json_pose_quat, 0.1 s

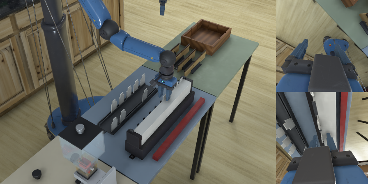R 556 -434 155, 0 0 -100, 87 -49 0, 32. L 501 395 202, 0 0 -100, 0 -100 0, 94. Base. Camera 552 -1627 1202, -8 75 -65, 99 11 0
{"right": {"position": [0.556, -0.434, 0.155], "rotation": [0.000, -0.862, -0.507, 0.001], "gripper": 0.032}, "left": {"position": [0.501, 0.395, 0.202], "rotation": [0.000, -1.000, 0.000, 0.000], "gripper": 0.094}, "base": [0.000, 0.000, 0.000]}

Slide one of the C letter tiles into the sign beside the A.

{"right": {"position": [0.555, -0.434, 0.169], "rotation": [0.001, -0.862, -0.507, 0.001]}}
